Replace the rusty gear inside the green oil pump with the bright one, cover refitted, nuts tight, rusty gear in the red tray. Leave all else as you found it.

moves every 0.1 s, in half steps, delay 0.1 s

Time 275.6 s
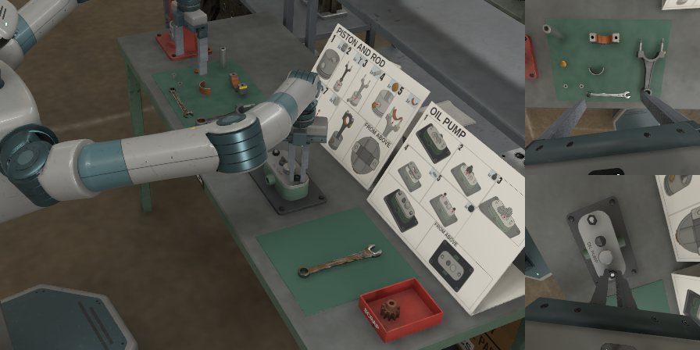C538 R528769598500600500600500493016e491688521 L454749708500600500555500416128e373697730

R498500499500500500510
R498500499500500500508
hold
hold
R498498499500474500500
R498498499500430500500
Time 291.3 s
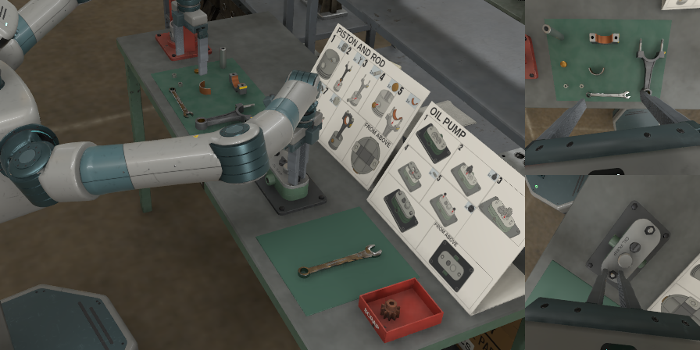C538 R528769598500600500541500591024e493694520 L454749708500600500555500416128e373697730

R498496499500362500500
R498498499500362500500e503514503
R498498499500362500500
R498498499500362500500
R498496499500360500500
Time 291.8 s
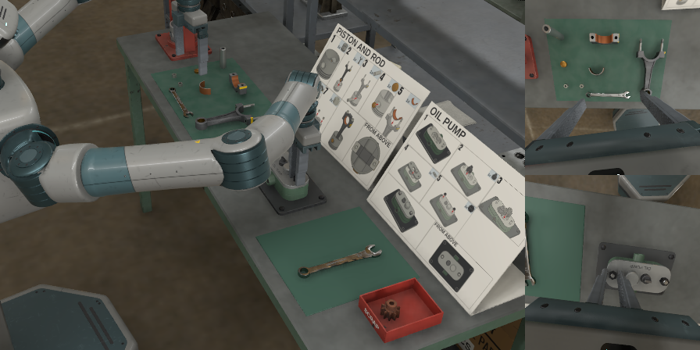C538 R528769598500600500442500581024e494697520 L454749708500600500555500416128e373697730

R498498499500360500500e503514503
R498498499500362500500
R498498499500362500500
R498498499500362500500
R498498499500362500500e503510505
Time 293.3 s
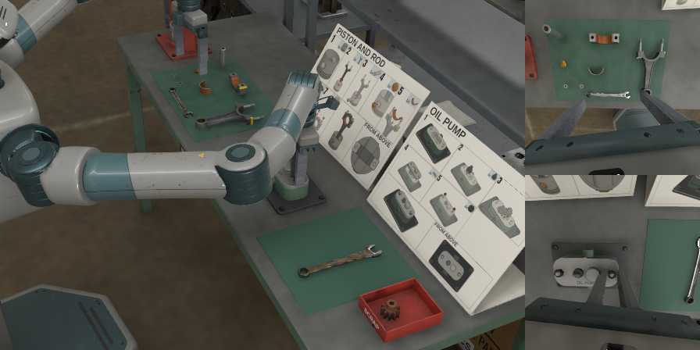C538 R528769598500600500537500407024e495704519 L454749708500600500555500416128e373697730

R498498499500496500500
R498498499500500500476
hold
hold
hold
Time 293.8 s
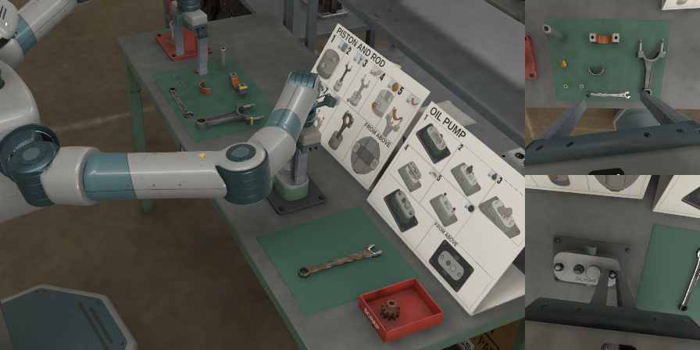C538 R528769598500600500540500409016e495704519 L454749708500600500555500416128e373697730

R499498498500524500500e499492504
R499498498500568500500
R499498498500610500500
R499498498500632500500
R499498498500638500500
R499498498500640500500e498486506
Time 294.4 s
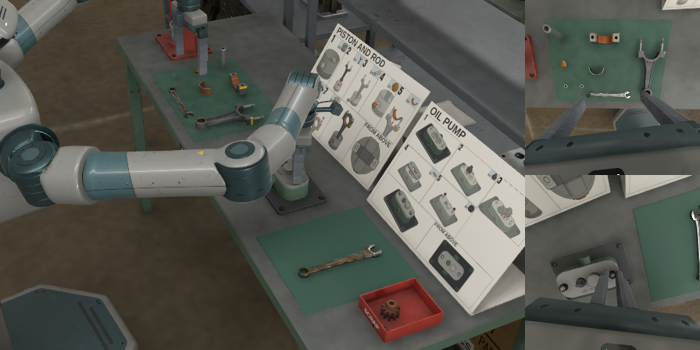C538 R528769598500600500479500402016e495702519 L454749709500600500555500416128e373697730

R499498498500640500500
R499498498498640499500
R499498498498640499500
R499498498498640499500
R499498498500640500500
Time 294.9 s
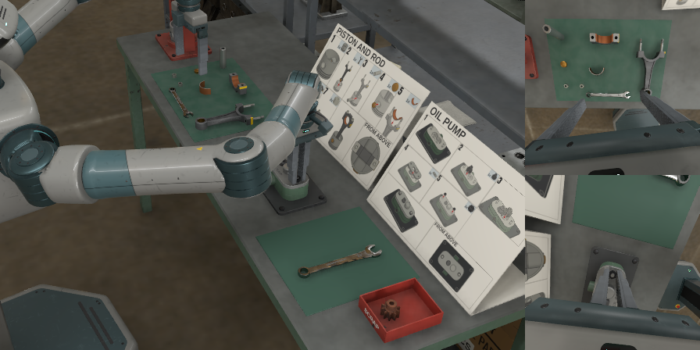C538 R528769598500600500409500459016e494700519 L454749708500600500555500416128e373697730

R499498498500638500500e498488506
R499498498500638500500
R497498497498638499500
R497498497498640499500
R497498497500640500500e498486508
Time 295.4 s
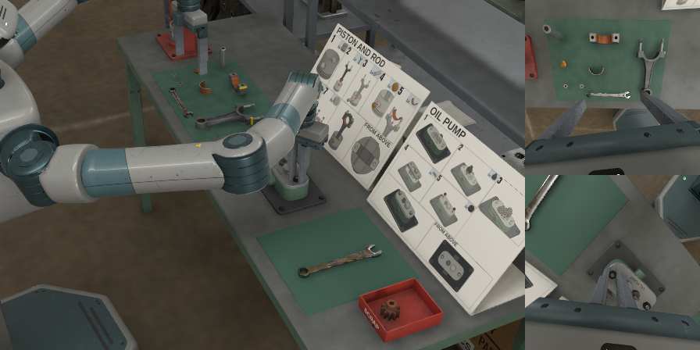C538 R528769598500600500419500558016e494698519 L454749708500600500555500416128e373697730

R497498497500638500500
R497498497500638500500
R497498497500638500500
R497498497500640500500e499484512
R497498497500640500500
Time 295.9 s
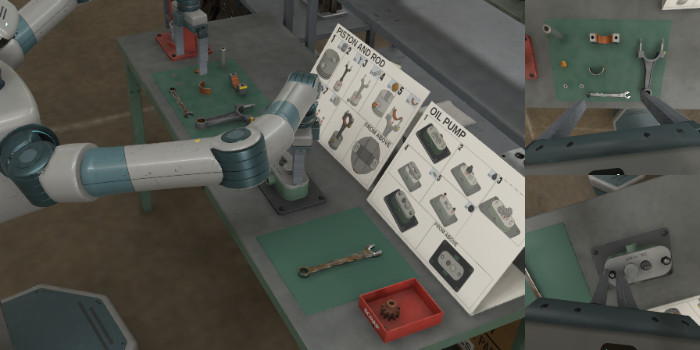C538 R528770598500600501510499600016e493695519 L454749708500600500555500416128e373697730

R496498499500638500500
R496498499499638502500
R496498499499638502500
R498498499499628502500e496482514
R498498499500608500500
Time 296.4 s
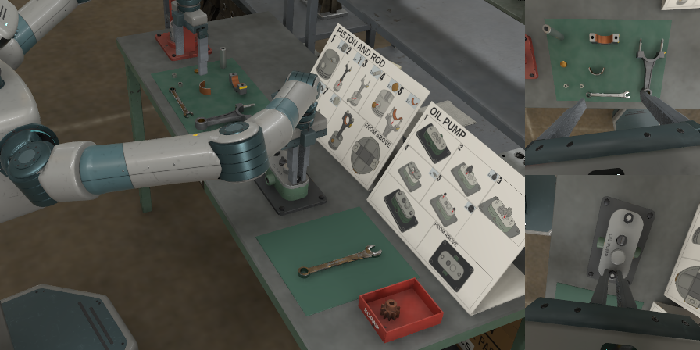C538 R528770598500600500591500542016e492692520 L454749708500600500555500416128e373697730

R499498498500576500500
R499496498500542500500
hold
hold
hold
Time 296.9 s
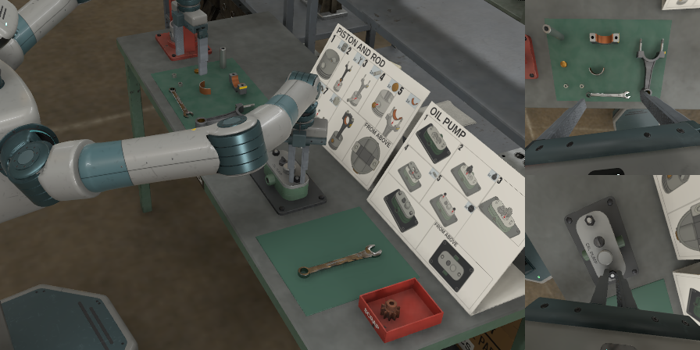C538 R528770598500600500599500490016e492689521 L454749708500600500555500416128e373697730

R498496499500500500510
R498496499500500500508
R498498499500492500500
R498498499500454500500
R498498499500410500500
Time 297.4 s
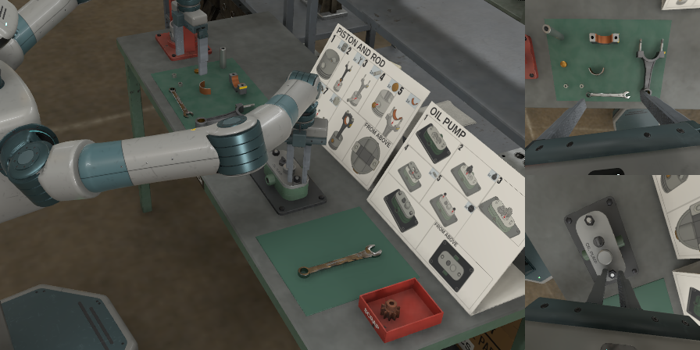C538 R528769598500600500600500492024e492689521 L454749708500600500555500416128e373697730

R498498499500378500500
R496498499500364500500
R496500499498362499500e505516505
R498498499500360500500
R498498501500362500500
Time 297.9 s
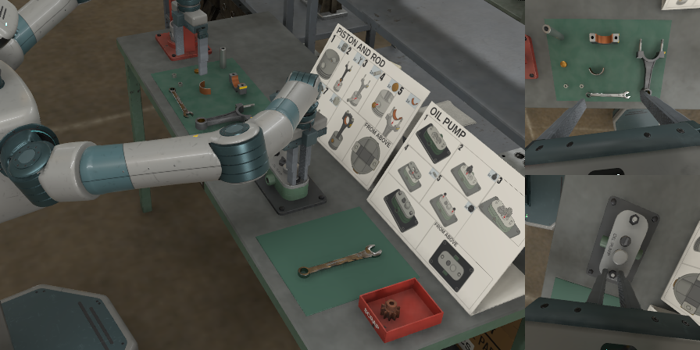C538 R528770597500600500567500574024e493693520 L454749708500600500555500416128e373697730

R498498499500362500500
R498498499501362498500e503512503
R498498499500360500500
R498498499500360500500
R498498499500362500500
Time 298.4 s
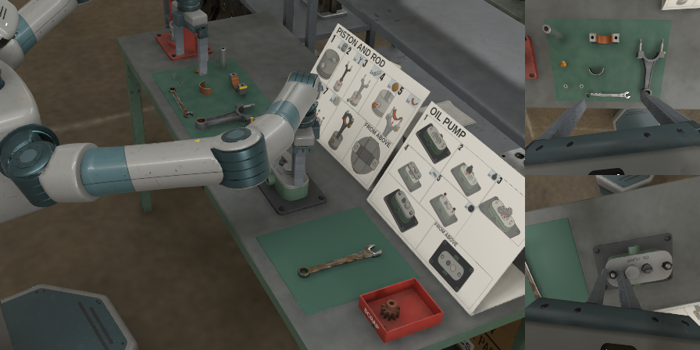C538 R528769598500600500470500595024e493696520 L454749708500600500555500416128e373697730

R498498499500362500500
R498498499500362500500e503512503
R496498499500362500500
R498498499500362500500
R498498499500362500500
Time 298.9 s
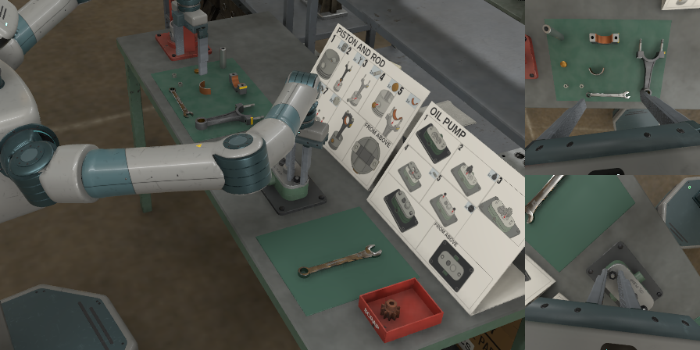C538 R528770598500600500405500532024e494698519 L454749708500600500555500416128e373697730

R498498499500362500500
R498498499500362500500e501510502
R498496499500368500500
R498496499500404500500
R498498499500448500500
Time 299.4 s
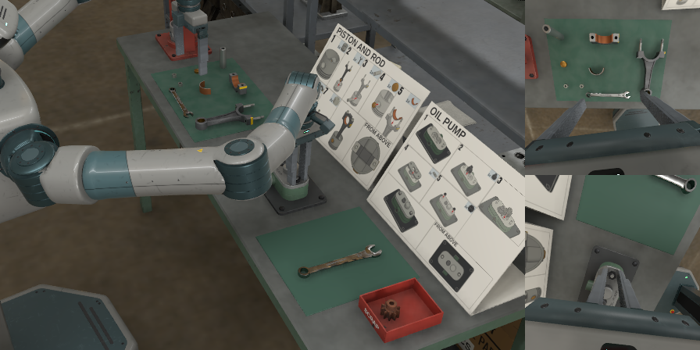C538 R528770598500600500424500435024e494701519 L454749708500600500555500416128e373697730

hold
hold
hold
R498496501500500500476
hold
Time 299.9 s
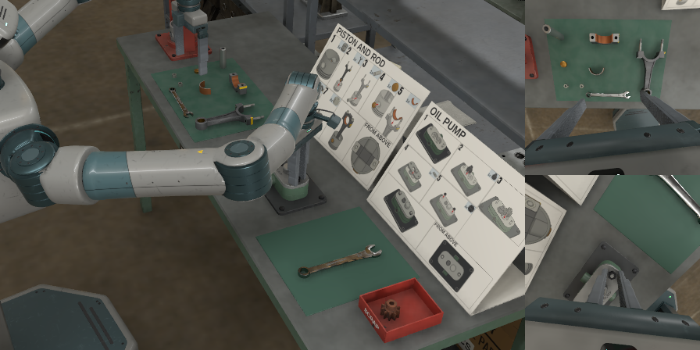C538 R528770598500600500441500419024e494702519 L454749708500600500555500416128e373697730

R496496499
hold
R496496499500508500500
R496498499500546500500
R496498499500590500500
R496498499500622500500e500490508
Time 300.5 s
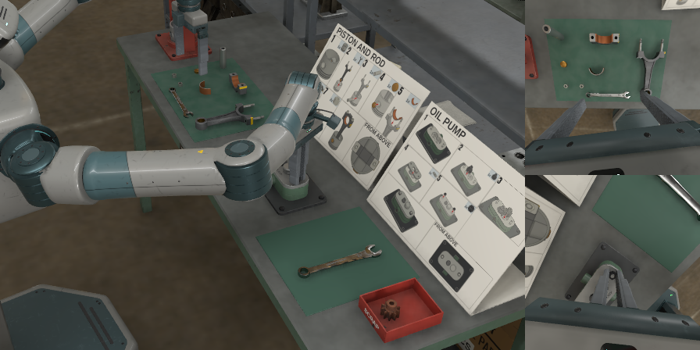C538 R528770598500600500430500429016e494701519 L454749708500600500555500416128e373697730

R496498499500636500500
R496498499500638500500
R498498499500638500500
R498498499500638500500e499488510
R498498499500640500500
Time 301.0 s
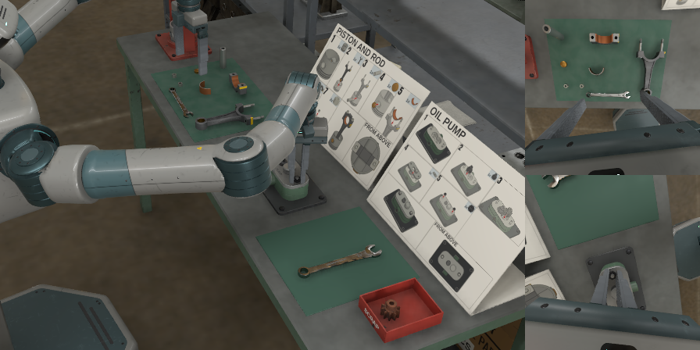C538 R528770598500600500402500521016e494699519 L454749708500600500555500416128e373697730

R498498499500640500500
R498498499500640500500
R500498500500638500500e497484510
R500498500500638500500
R501498498500638500500
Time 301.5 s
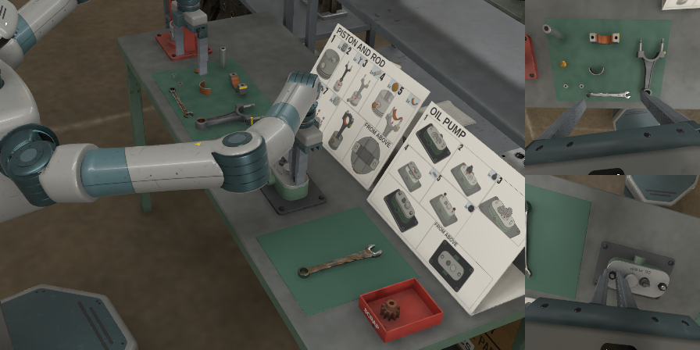C538 R528770598500600500460500591016e494697519 L454749708500600500555500416128e373697730

R501498498500638500500
R501498498498638499500
R501498498498638499500e497484512
R501498498498634499500
R499498498498626499500
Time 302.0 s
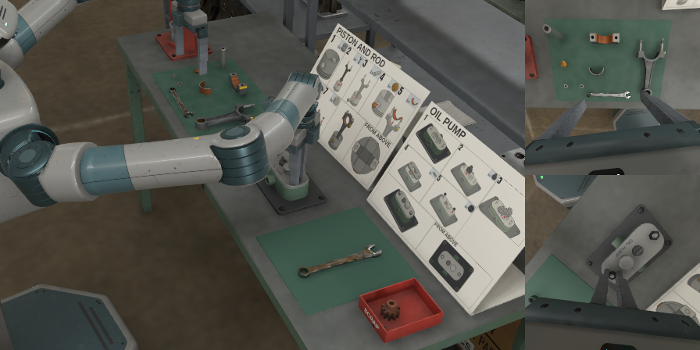C538 R528770598499600501558500581016e493694520 L454749709500600500555500416128e373697730

R499498496498606499500
R499496496498586499500
R499496496498572499500
R499496496498562499500
R499496496498544499500
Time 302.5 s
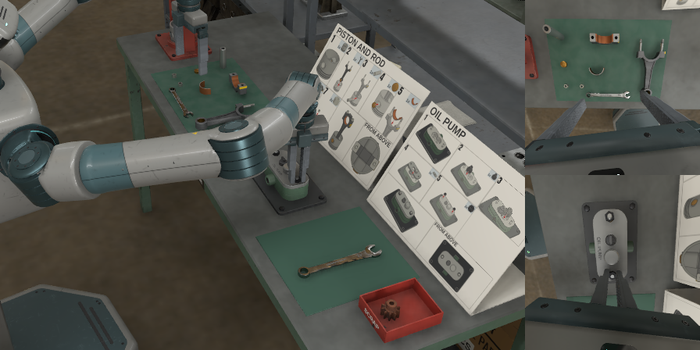C538 R528770598500600500599500513016e492691521 L454749709500600500555500416128e373697730

hold
hold
hold
hold
R499496498500502500510
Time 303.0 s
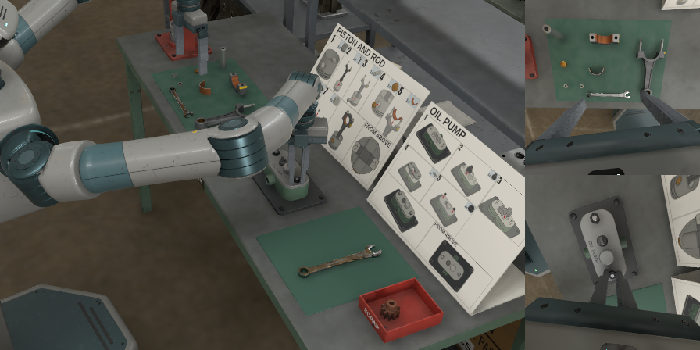C538 R528770598500600500600500499017e492690521 L454749708500600500555500416128e373697730

R499496498500502500509
R496498499500500500500
hold
hold
R498498499
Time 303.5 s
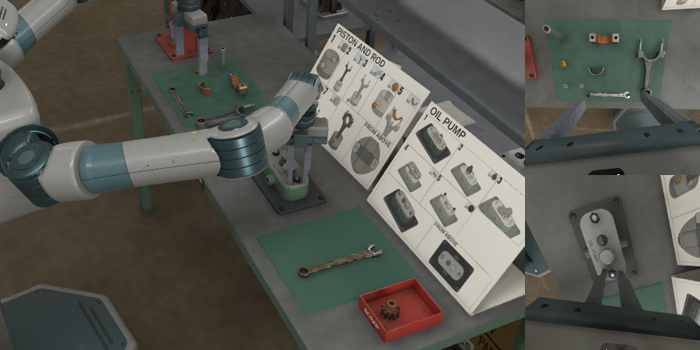C538 R528770597500600500600500499026e492690521 L454749708500600500555500416128e373697730

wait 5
R498500499
hold
hold
hold
R496488499
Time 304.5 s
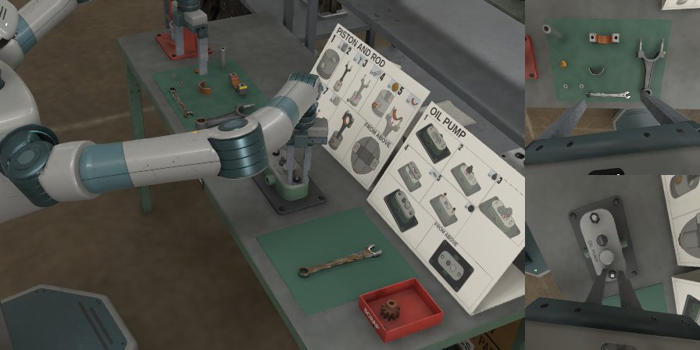C538 R528770598500600500600500499026e492691521 L454749708500600500555500416128e373697730

R496476499
R496460501e496480507
R499452498500498500524e494476507
R502462486500488500500
R507480467500470500500
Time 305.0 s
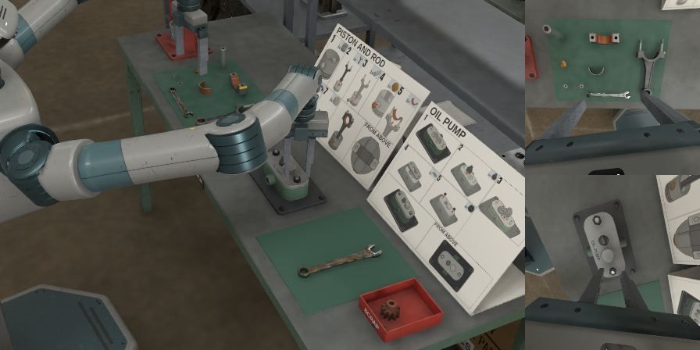C538 R528764597500600500600500500051e491688521 L454749708500600500555500416128e373697730

R515492436500440500500
R523498407500414500500
R526502385500396500500
R529504375500386500500
R530508373500384500500e484554411
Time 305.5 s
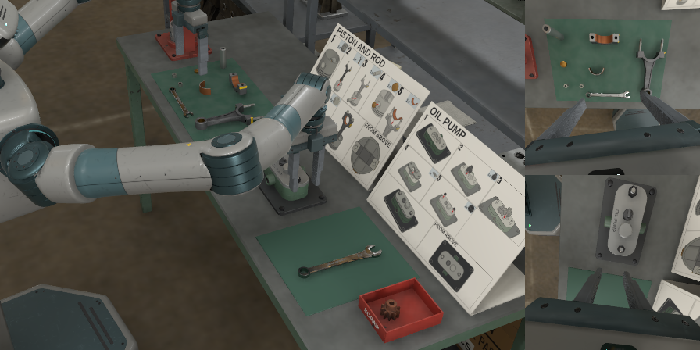C538 R533763578500600500581500558050e489692504 L454749708500600500555500416128e373697730

R530514373500382500500e481552416
R529520375500384500500e477546422
R529524375499384498500e475536429
R528526379499386498500e474534435
R527528383498390499500e472532441
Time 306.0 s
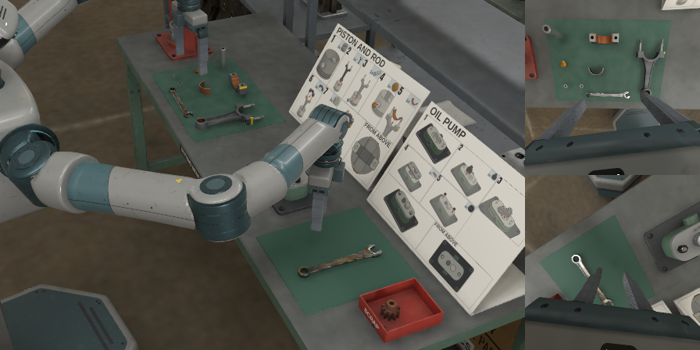C538 R539767553500600500516500599050e484700489 L454749708500600500555500416128e373697730

R522524402500408500500
R515518429500432500500
R509510459500460500500
R503504482498480499500
hold
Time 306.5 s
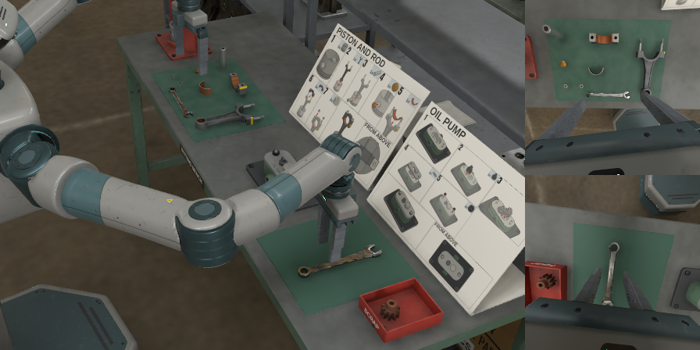C538 R544772536499600501460499592050e480706479 L454749708500600500555500416128e373697730

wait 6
R498496501
hold
hold
R498514501
R498534501
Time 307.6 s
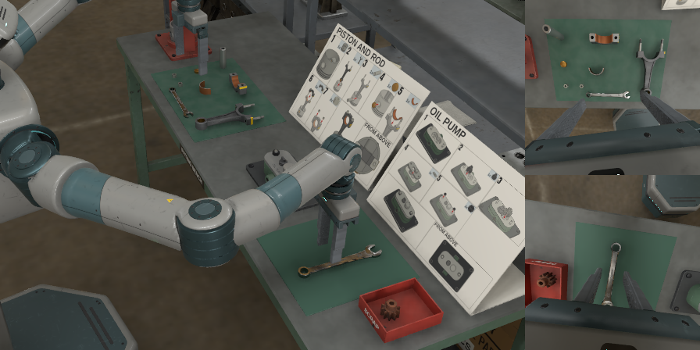C538 R544772536500600500460500591050e480706479 L454749708500600500555500416128e373697730

R496550499
R496552499
R496542499
R498528501
R498514501501502498500
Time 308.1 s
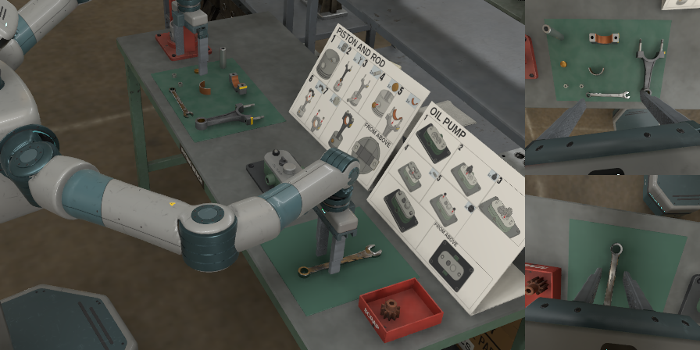C538 R543781536499600500460500591050e480709479 L454749708500600500555500416128e373697730

hold
hold
hold
hold
R498498499500500500460
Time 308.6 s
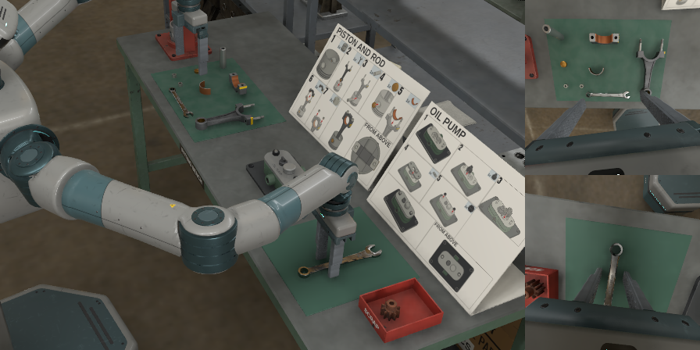C538 R543783536500600500460500592050e480710479 L454749708500600500555500416128e373697730

R498498499500500500460
R498498499500500500460
R498496501
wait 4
R498484499
R498472499
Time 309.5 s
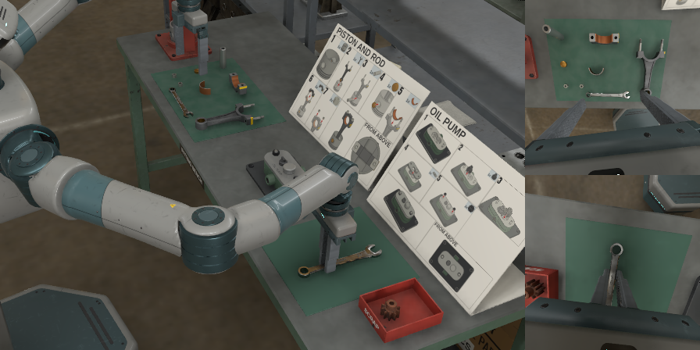C538 R543784536500600500460500592017e480710479 L454749708500600500555500416128e373697730

R498450501
R498438501500498500500
R499444510500488500500e505476514
R503458519500472500500
R512466540500442500500
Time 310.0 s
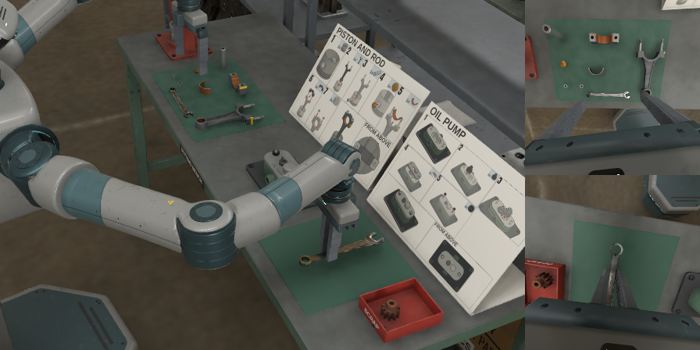C538 R544773537500600500454500589017e480706480 L454749708500600500555500416128e373697730

R519466561500414500500
R525462577501392498500
R527462586501380498500
R528464590501374498500e538480591
R530468591501372498500e535480594
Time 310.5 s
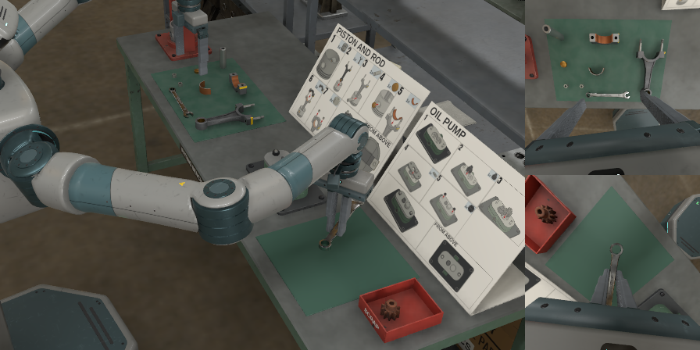C538 R549766553499600500405499532017e487702494 L454749708500600500555500416128e373697730

R530474591501370498500e534486598
R530480591501372498500e530492599
R526488588501374498500e528498598
R526492581501384498500e524504595
R520494563501408498500e517504577
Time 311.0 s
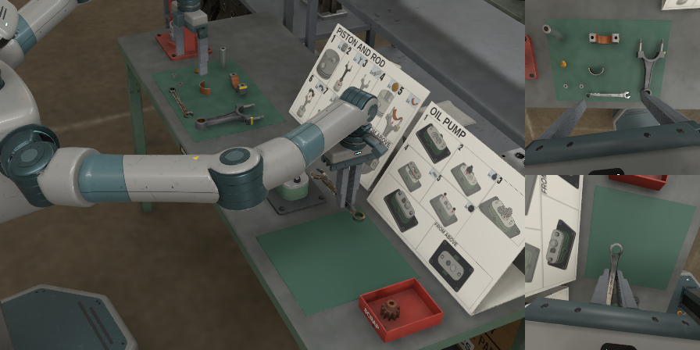C538 R556763572500600500419500441017e493700514 L454749708500600500555500416128e373697730

R513496545501436498500e512506557
R504496524501464498500e506502533
hold
hold
R498496499
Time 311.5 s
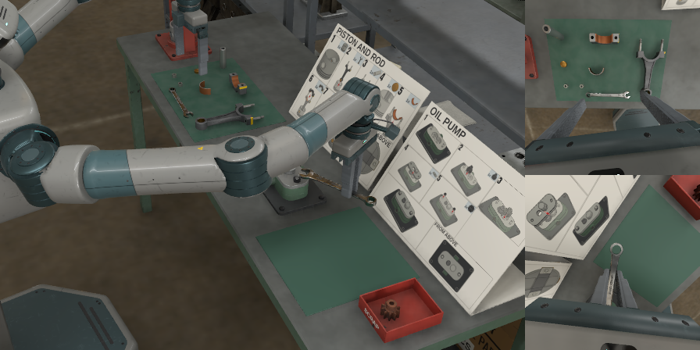C538 R558763578501600500440500420017e494700520 L454749708500600500555500416128e373697730

hold
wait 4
R496516499499500502500
R496532499
R498538499
R498526499
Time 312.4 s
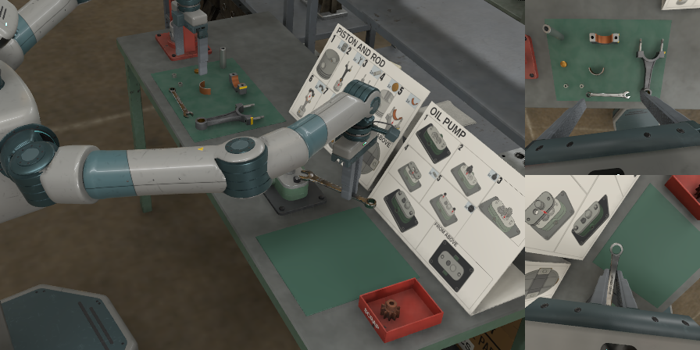C538 R558765578500600500440500420017e495702520 L454749708500600500555500416128e373697730

R494512500
R489502501
R484498504
R480496507
R475496510502498501500
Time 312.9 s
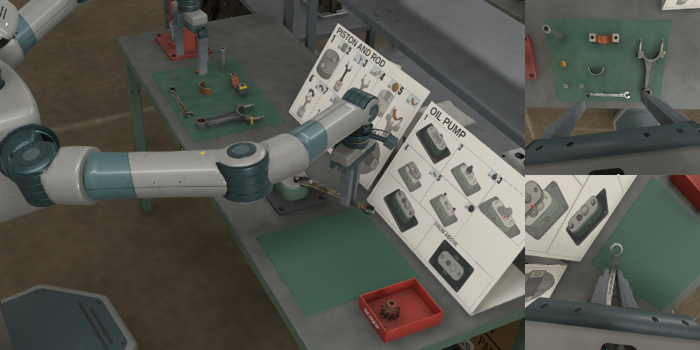C538 R558769577500600500439500421017e495703519 L454749708500600500555500416128e373697730

R470496513
R471494515
R484494506
hold
hold
